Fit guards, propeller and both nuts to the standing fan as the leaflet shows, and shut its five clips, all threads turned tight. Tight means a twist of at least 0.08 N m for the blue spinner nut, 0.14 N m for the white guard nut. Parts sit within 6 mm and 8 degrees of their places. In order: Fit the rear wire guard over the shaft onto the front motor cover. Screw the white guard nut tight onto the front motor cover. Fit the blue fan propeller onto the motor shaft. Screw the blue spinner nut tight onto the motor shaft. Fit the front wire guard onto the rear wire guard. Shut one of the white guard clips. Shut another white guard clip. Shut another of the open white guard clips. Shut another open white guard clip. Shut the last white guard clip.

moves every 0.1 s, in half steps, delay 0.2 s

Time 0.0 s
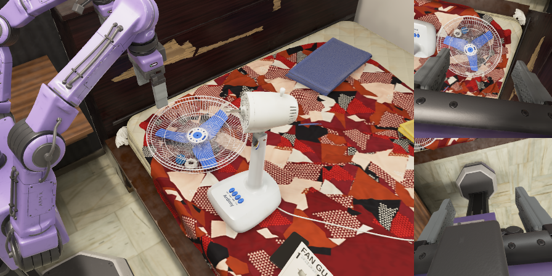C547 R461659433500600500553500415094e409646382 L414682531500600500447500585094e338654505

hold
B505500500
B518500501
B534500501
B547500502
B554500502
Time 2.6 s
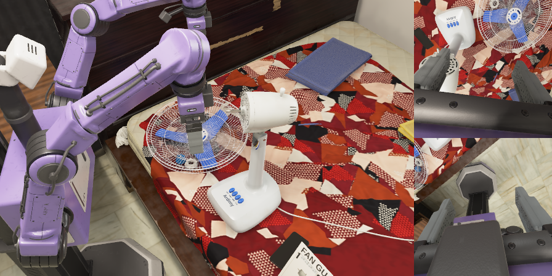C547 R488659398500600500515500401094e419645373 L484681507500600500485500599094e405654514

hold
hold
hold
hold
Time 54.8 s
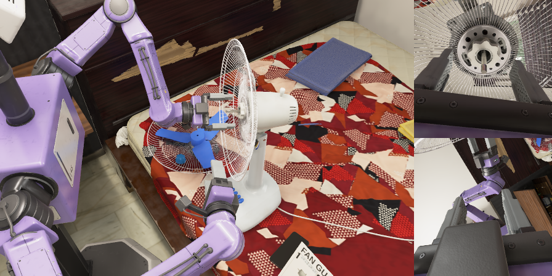C547 R496697401488521597471593476056e434676301 L511721480597516515492461592087e428652523

L466494500398482493500
L433494503437488507500
L410498514459492522500e431506559
R498498500 L404508529469492529500
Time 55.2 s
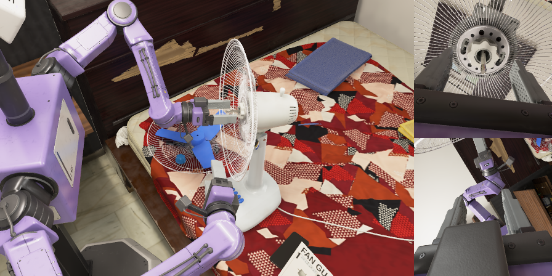C547 R496697401488521597471593476056e434676301 L510720480597517516480531593087e424664533

L416526551466488534500
L430546567466486536500
L445564578465484538500
L456576586465482538500
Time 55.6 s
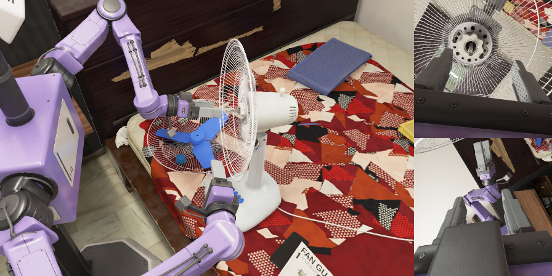C547 R496697401488521597471593476056e434676301 L496721484594532516470547583087e413665543

L464588590465482540500
L467596593467480541500
L469604595467478541500
L469610595469478541500
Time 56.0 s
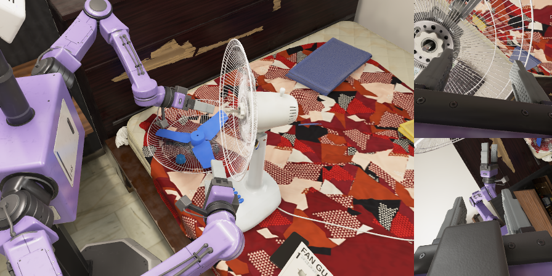C547 R496697401488521597471593476056e434676301 L489732496584553516453553571087e398671551

L471614597471476541500
L471620597473476541500
L473622598475476541500e492520503
L473626598475474541500
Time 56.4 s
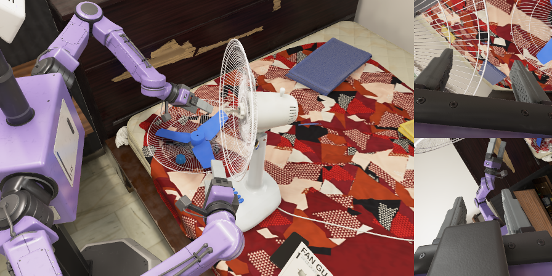C547 R496697401488521597471593476056e434676301 L485746509571569514437552557087e388677554

L473628596477474542500
L473628594477474542500
L472630589479476542500
L472630587481476540500
